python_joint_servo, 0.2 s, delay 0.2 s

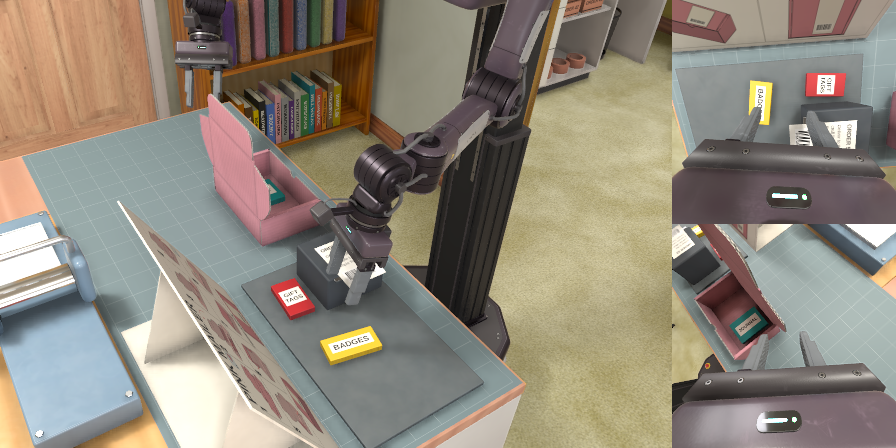R joints 20 34 -12 86 -73 -22 33, 547 -192 1042, 32 54 -78, 83 -55 -3, 44. L joints 11 -1 26 87 -21 -83 -12, 535 350 973, 25 -3 -97, -12 -99 0, 65. Torso joints 945. Base. Camera 962 981 1711, -42 -65 -63, -85 52 4
right.servo_j([0.344, 0.598, -0.215, 1.495, -1.278, -0.385, 0.584])
right.gripper.move(0.044)
left.servo_j([0.195, -0.017, 0.453, 1.512, -0.374, -1.452, -0.201])
left.gripper.move(0.065)
torso.move(0.945)
base.move(0.000, 0.000, 0.000)

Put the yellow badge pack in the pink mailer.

right.servo_j([0.342, 0.600, -0.213, 1.499, -1.280, -0.384, 0.585])
left.servo_j([0.285, 0.057, 0.556, 1.381, -0.488, -1.431, -0.213])
left.gripper.move(0.062)
